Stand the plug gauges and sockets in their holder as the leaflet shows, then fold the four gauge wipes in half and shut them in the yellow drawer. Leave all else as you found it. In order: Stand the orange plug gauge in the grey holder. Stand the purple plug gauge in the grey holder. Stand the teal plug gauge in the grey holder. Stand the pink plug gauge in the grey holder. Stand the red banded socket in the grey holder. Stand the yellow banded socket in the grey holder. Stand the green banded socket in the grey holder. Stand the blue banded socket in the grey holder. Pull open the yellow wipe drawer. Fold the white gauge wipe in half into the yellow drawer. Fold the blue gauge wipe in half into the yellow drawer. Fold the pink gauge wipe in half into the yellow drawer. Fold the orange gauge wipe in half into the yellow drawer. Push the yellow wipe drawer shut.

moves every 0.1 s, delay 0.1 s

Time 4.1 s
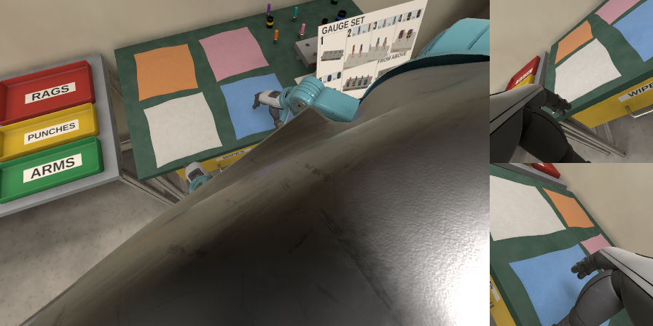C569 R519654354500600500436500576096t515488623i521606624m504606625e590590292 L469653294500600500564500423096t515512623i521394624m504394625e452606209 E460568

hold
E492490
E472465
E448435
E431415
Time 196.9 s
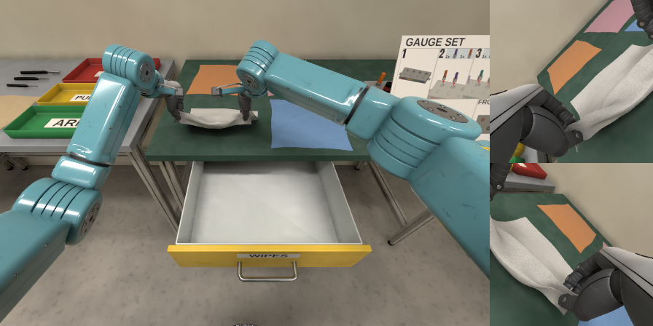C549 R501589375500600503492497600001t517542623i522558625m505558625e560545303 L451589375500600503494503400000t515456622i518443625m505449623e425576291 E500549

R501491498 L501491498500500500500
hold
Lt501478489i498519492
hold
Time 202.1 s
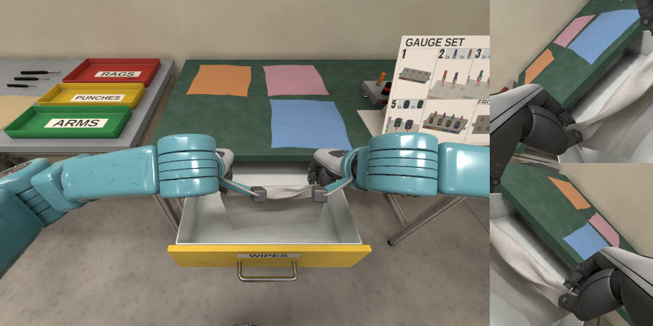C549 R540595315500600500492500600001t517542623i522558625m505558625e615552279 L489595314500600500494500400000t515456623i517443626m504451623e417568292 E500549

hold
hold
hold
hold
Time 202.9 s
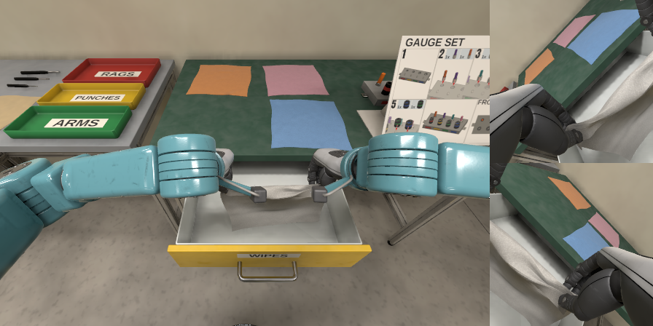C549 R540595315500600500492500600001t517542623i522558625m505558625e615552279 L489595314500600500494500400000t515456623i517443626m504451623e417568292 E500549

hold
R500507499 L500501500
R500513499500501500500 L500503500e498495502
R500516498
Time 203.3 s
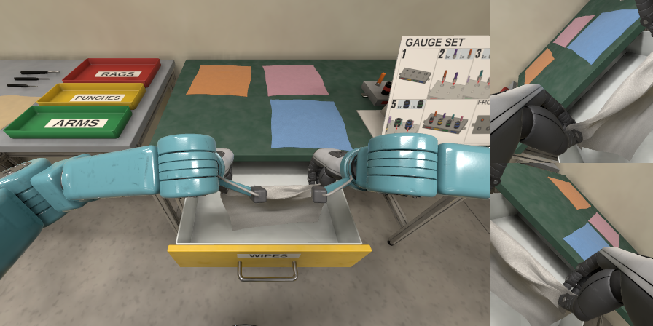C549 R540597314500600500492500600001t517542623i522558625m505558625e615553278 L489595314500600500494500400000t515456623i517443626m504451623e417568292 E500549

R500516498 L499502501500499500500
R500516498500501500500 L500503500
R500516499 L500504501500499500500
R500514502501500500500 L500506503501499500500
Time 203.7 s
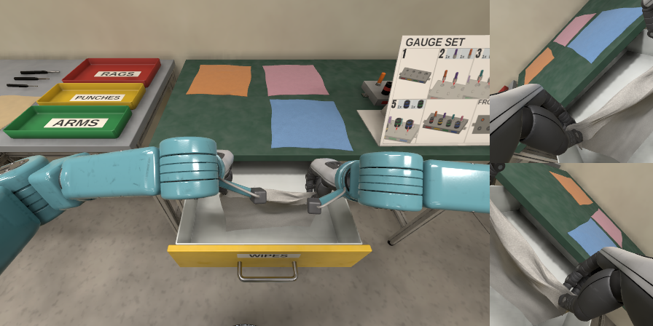C549 R540603314500600500494500600001t517542623i522558625m505558625e614557277 L489596314500600500495500400000t515456623i517443626m504451623e417568292 E500549

R500512506502500500500 L500509506502500500500
R501511508503500500500 L500510508502500500500
R500512508 L499511508502500500500
R500513509503500500500 L500512509503500500500
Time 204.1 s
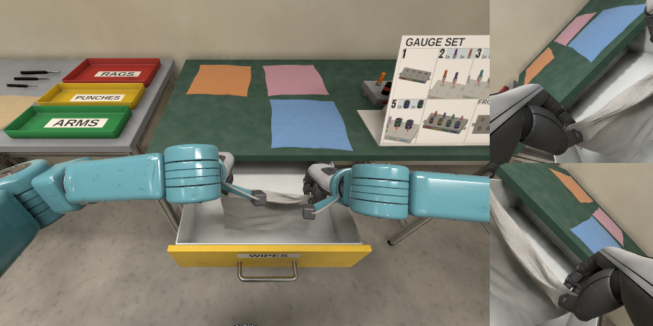C549 R540608316500600502494498600001t517542623i522558625m505558625e614559276 L489600317500600502496502400000t515456623i517443626m504451623e416569291 E500549

R500513511504500500500 L500512510504500500500
R500513512505500501500 L499513511504500500500
R500513512504500501500e499504499 L499513511504500500500
R500513511504500500500e498504500 L500513511505500499500
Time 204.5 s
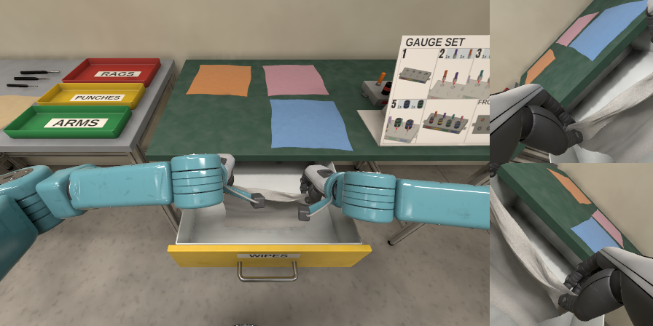C549 R540614321499600508494492600001t517542623i522558625m505558625e613562276 L489605321500600507496507400000t515456623i517443626m504451623e415571290 E500549

R500512511505500500500e498505500 L500513511505500499500
R500513511505500500500 L500513510505500500500
R501513512505500500500 L500513511504500500500
R500514512504500501500 L500512511504500499500
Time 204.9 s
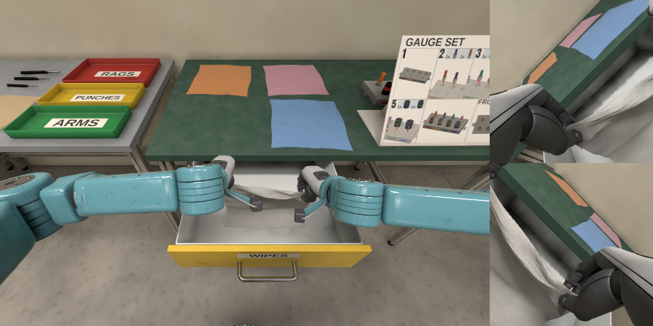C549 R540619326499599514494486599001t517542623i522558625m505558625e612565276 L489611326500599514496514401000t515456623i517443626m504451623e414573288 E500549

R500514511504500501500 L499513511505500500500
R500513511505500500500 L500513510505500500500e499502498
R500513511505500500500 L500512511505500500500
R500512511504500500500 L500512511504500499500
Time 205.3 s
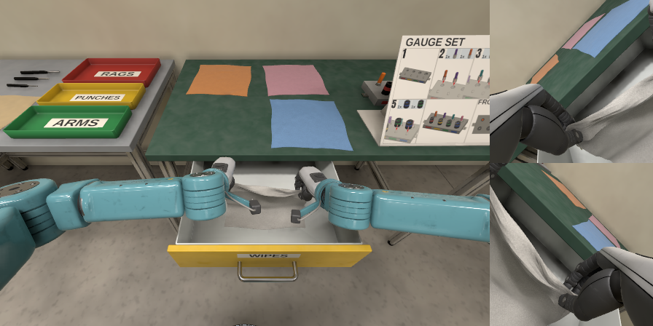C549 R540625331499598520494480598001t517542623i522558625m505558625e611568275 L489616331501598520496520402000t516456623i517443626m504451623e414575288 E500549

R501512511504500500500 L500513510504500499500
R500512511504500501500 L499512511504500500500
R500512511504501501500 L500512511504500500500
R500511511504501500500 L500512511504500500500
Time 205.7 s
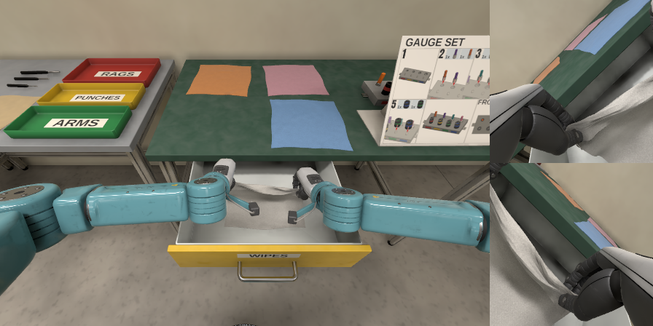C549 R540630336498597526494474596001t517542623i522558625m505558625e609571275 L489621336501597526496526403000t516456623i517443626m504451623e415577286 E500549

R500511511504500500500 L500512510504500500500
R500511511504500500500 L500512510503500500500
R501512511504500500500 L500512511503500499500
R500512511504500500500i497482493 L499512511504500499500
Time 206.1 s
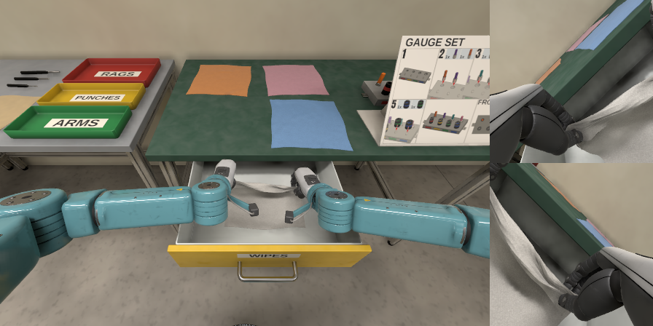C549 R540635341498595531494469595001t517542623i522558625m505558625e606575275 L489626340501595530496530405000t516456623i517443626m504451623e416579285 E500549

R500512511504500501500e494504502 L499512511504500500500
R501512511503500500500e494504503 L500512511504500500500
R501511510503500500500t503523489 L500511510504500500500
R500507506 L499507506
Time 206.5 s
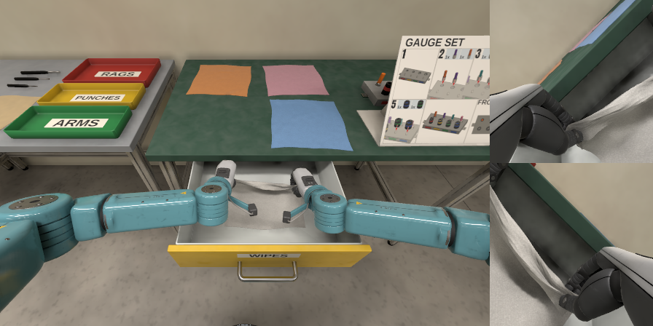C549 R540640346498593535494465593001t515542623i519558625m505558625e604577276 L489631345501593536496536407000t516456623i517443626m504451623e418581285 E500549

hold
R500500500501500500500
R501500500
hold
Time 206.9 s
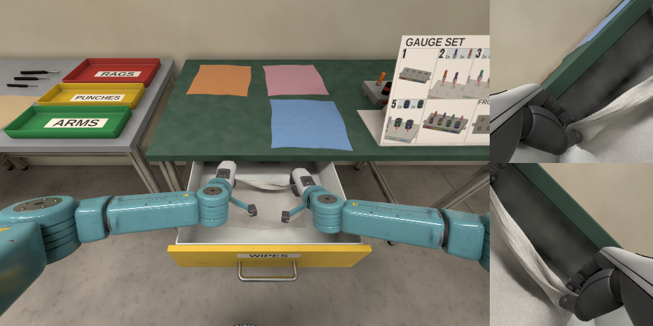C549 R539641347498593537494463593001t515542623i518558625m505558625e603577276 L489632346501593537496537407000t516456623i517443626m504451623e418582284 E500549

hold
hold
R503502498496501500500 L502505494497499500500e502498502
R505505495493502500500 L505509488493498500500
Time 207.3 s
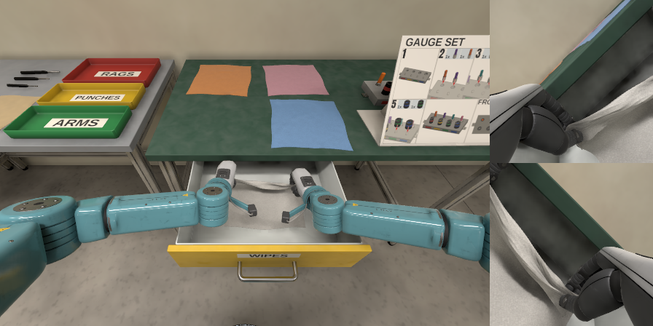C549 R540641346498594535495465593001t515542623i518558625m505558625e603577276 L489633345501593535497535407000t516456623i517443626m504451623e418581285 E500549

R506506494491502499500 L507511485491498500500
R506506493491502499500 L506512485491498500500
R503505495492502500500 L503511488492499500500
R501504496492501500500 L501510490492499500500
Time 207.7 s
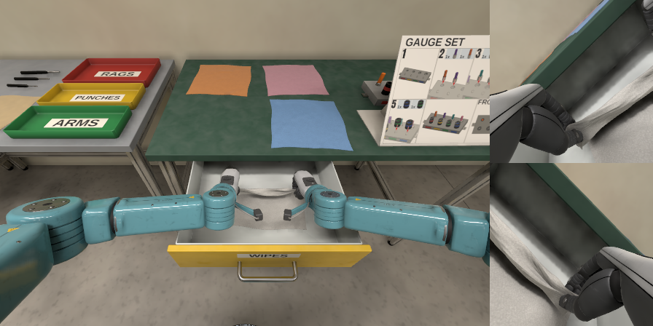C549 R542644343499597524497476597001t515542623i518558625m505558625e604576277 L491638339501597524499524403000t516456623i517443626m504451623e421583284 E500549

R500504497493500500500 L500510492493500500500
R500504497493500500500 L500511492493500500500
R500505497493500500500 L500511492493500500500
R500504498493500500500 L500510493493500500500
